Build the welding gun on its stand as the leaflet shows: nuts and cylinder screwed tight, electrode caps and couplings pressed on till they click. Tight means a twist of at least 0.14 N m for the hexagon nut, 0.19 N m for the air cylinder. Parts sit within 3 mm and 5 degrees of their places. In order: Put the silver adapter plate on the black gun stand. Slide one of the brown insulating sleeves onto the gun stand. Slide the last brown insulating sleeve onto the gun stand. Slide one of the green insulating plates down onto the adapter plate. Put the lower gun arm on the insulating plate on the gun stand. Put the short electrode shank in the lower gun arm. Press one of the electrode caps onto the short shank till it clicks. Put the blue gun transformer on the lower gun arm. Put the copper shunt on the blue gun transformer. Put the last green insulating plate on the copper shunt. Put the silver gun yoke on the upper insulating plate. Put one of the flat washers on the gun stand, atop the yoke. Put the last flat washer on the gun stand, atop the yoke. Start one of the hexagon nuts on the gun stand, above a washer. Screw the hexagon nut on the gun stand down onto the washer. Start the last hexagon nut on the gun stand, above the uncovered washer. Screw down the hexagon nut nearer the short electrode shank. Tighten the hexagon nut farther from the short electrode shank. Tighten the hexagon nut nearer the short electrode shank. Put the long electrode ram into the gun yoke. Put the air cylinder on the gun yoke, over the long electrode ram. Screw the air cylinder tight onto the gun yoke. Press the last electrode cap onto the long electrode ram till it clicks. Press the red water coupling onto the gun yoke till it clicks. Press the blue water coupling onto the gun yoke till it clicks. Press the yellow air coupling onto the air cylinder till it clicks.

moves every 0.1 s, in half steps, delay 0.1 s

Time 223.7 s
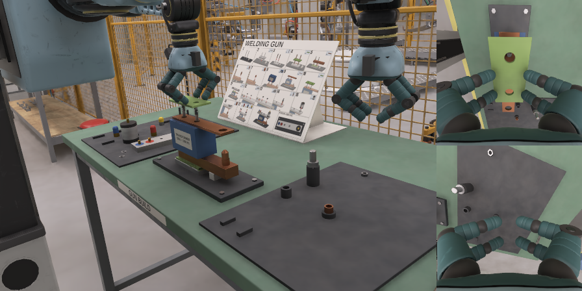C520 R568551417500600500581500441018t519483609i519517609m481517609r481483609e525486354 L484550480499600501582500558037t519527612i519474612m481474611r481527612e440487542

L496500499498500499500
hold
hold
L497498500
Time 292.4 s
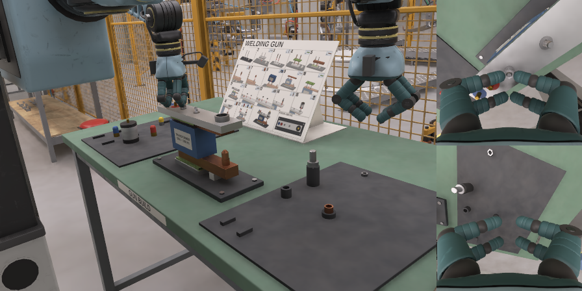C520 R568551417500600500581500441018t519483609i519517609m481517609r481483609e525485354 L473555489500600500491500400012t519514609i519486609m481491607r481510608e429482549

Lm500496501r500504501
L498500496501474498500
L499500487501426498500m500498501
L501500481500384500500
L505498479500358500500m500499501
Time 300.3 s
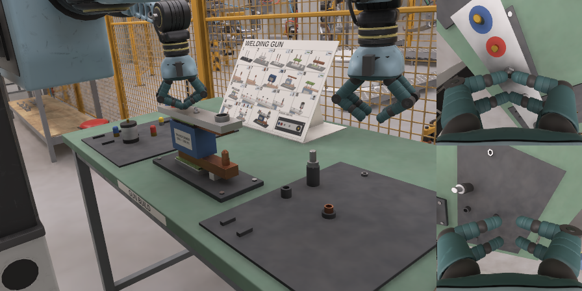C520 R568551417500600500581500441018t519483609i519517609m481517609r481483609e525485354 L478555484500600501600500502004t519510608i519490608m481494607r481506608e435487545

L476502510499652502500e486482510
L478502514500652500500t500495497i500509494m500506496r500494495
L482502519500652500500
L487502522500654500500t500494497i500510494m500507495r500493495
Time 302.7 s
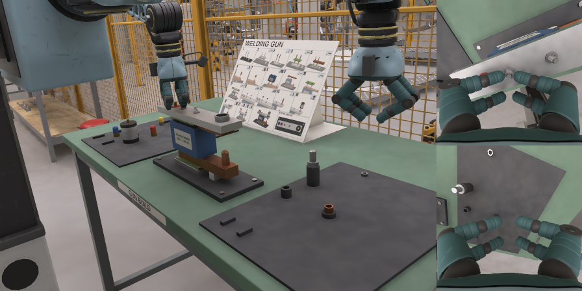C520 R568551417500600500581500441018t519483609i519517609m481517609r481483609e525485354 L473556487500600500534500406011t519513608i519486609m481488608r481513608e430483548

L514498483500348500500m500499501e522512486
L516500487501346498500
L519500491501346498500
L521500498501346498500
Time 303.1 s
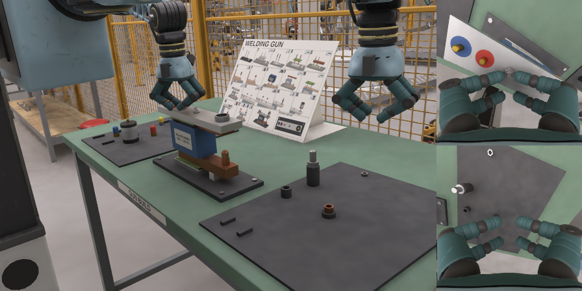C520 R568551417500600500581500441018t519483609i519517609m481517609r481484609e525485354 L476556484500600500595500467012t519514609i519486609m481487609r481514609e434485546

L520500502498348499500
L519500508498348499500
L517500514500348500500e501508498
L515500518500346500500
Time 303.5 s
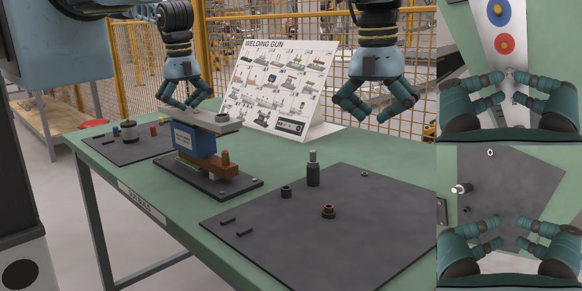C520 R568551417500600500581500441018t519483609i519517609m481517609r481484609e525485354 L480556485500600500585500553012t519514609i519486609m481486609r481514609e435488545

L511498520501346498500
L506498519501374498500t500495500i500505500m500505500r500495500
L501500513500422500500
L498500506m500505500
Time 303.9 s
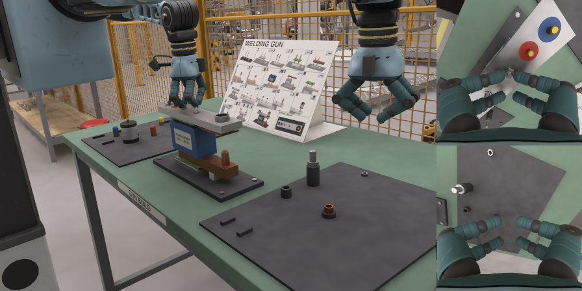C520 R568551417500600500581500441018t519483609i519517609m481517609r481483609e525485354 L482556488500600501518499598008t519512609i519488609m481488609r481512609e434490546

Lt500502500i500499500m500505500r500495500
Lm500505500r500495500
hold
L496500495501528498500t500496499i500505498m500503497r500498498
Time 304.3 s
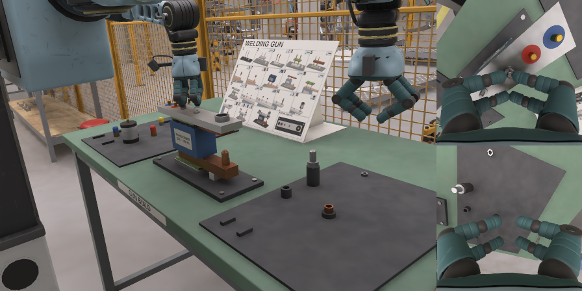C520 R568551417500600500581500441018t519483609i519517609m481517609r481483609e525485354 L483556488499600500510500600008t519512609i519488609m481493609r481507609e434490546

L494500488500574500500r500498497
L490500483500618500500
L485502480500642500500e512486494
L480502483500652500500i500505498m500503498r500497498
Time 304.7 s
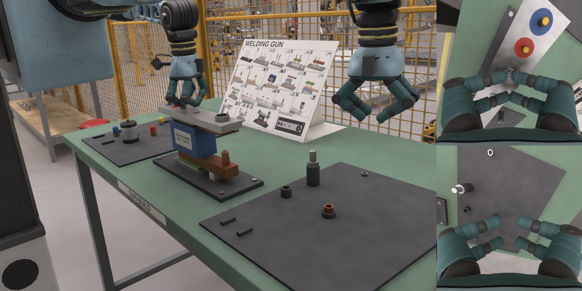C520 R568551417500600500581500441018t519483609i519517609m481517609r481484609e525485354 L482556486499600501551500586004t519510609i519490608m481494608r481507608e435490545

L476502485500654500500t500496498i500505497m500504498
L474502492499654502500i500506497m500504497r500496497
L472502498499654502500
L472502502499654502500t500495497i500507495m500505496r500495496
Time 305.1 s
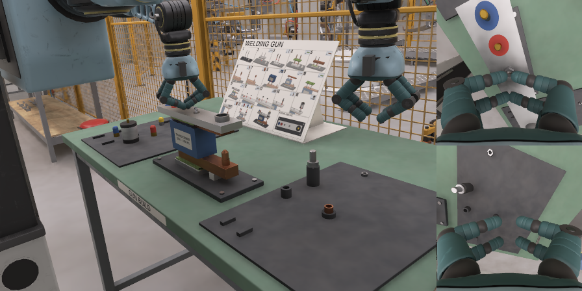C520 R568551417500600500581500441018t519483609i519517609m481517609r481484609e525485354 L479556484500600501599500514004t519510609i519490609m481494608r481506608e435487545

L473502508500654500500e486482510
L476502513500654500500i500508495m500506496r500494496
L480502518499654502500t500494496i500509494m500507495r500493495
L483502520499654502500
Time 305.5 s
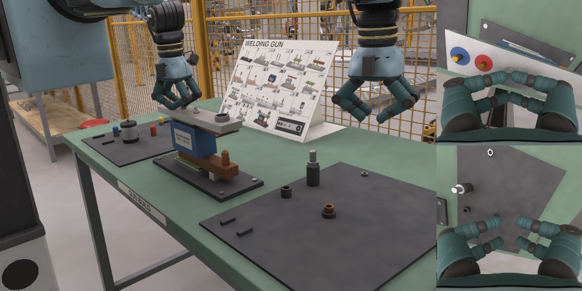C520 R568551417500600500581500441018t519483609i519517609m481517609r481484609e525485354 L475556485500600501573500432004t519510608i519490608m481495608r481506607e433485547

L488502524499656502500i500510493m500508494r500492494
L492502521499628502500t500497498i500505497m500504497r500496497
L495502514500580500500t500501500i500500501m500499500r500501500
L497502505500536500500t500503500i500498500m500498500r500502500
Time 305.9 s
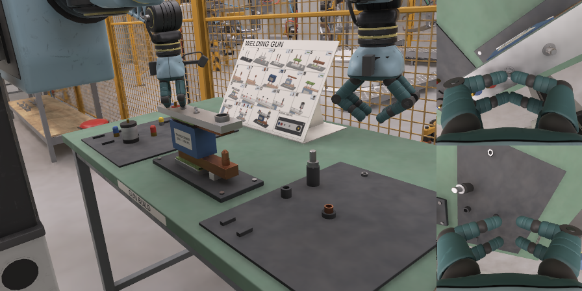C520 R568551417500600500581500441018t519483609i519517609m481517609r481484609e525485354 L473556489500600500500500400003t519510608i519490608m481495608r481506607e429483549

L496502502t500505500i500495500m500496500r500504500
hold
Lt500501500
Li500500501m500496500r500503500
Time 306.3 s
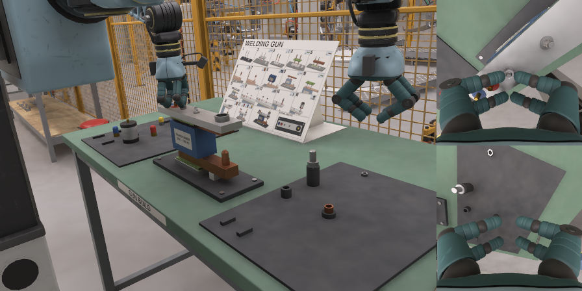C520 R568551417500600500581500441018t519483609i519517609m481517609r481483609e525486354 L473556489500600500490500400012t519514608i519486608m481491608r481510607e429483549

Lt500500501m500496501r500503501
L498500496500474500500i500501500m500496501r500503501e509492494
L499500487500426500500
L503498482500382500500r500502501
L505498479500358500500
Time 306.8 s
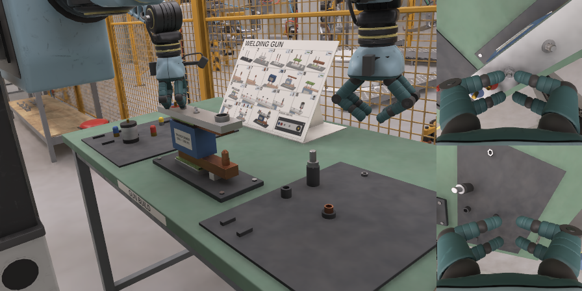C520 R568551417500600500581500441018t519483609i519517609m481517609r481483609e525485354 L473556489500600500505500400011t519514609i519487609m481487608r481513608e430482549

L509500480500350500500
L514500483501348498500i500499501
L518500488501348498500
L520500492501348498500
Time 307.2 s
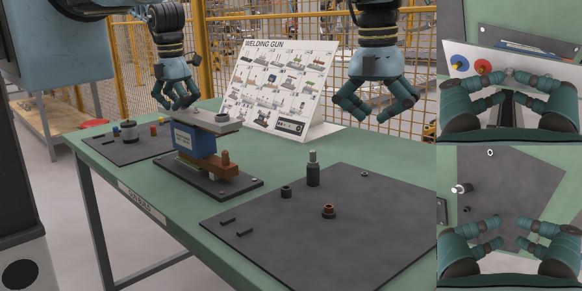C520 R568551417500600500581500441018t519483609i519517609m481517609r481484609e525485354 L475556485500600500578501438011t519514609i519487609m481486609r481514609e433485547

L520500497498346499500e509512494
L520500502498346499500e510506493
L519498508500346500500e506508495
L518498513501348498500
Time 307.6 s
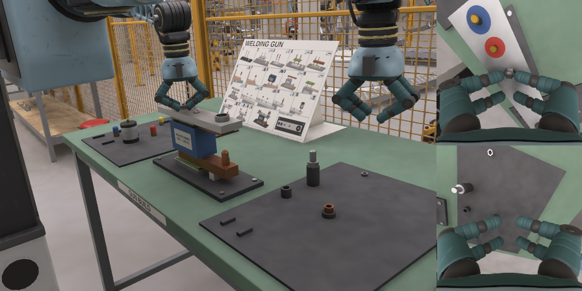C520 R568551417500600500581500441018t519483609i519517609m481517609r481483609e525485354 L479556484500600500597500523012t519514609i519486609m481486609r481514609e435487545

L515498518501348498500
L509500521501348498500
L505500518498374499500t500495500i500505500m500505501r500495501
L501500513500422500500
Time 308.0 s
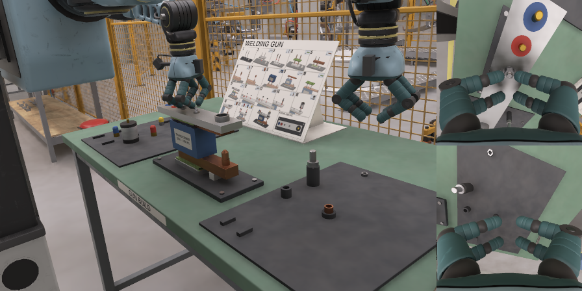C520 R568551417500600500581500441018t519483609i519517609m481517609r481483609e525485354 L482556487500600501543500590012t519514609i519486609m481486609r481514609e435489546

L499500504500464500500t500495500i500505500m500505500r500495500
Lt500501500i500500499m500505500r500495500
Lm500505499r500495499
Lt500496497i500505496m500504497r500496497
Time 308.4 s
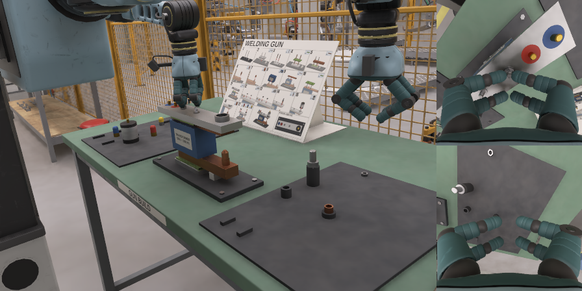C520 R568551417500600500581500441018t519483609i519517609m481517609r481484609e525485354 L483556488500600500509500600006t519511610i519489610m481492609r481509609e434490546

hold
L497500500
Lt500497499i500504499
Lt500496498i500504498
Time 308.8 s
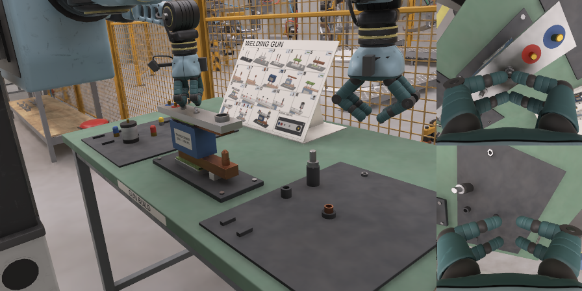C520 R568551417500600500581500441018t519483609i519517609m481517609r481483609e525485354 L483556488499600500509500600004t519510609i519490608m481494608r481506608e434490546

Li500505498m500503498r500497498
Li500506497m500504497r500496497
L496502499500510500500
L493502493500550500500t500495497i500507496m500505497r500495497
L490502486500598500500e507490497
L487502481498634499500t500494496i500508495m500506496r500494496e512484494
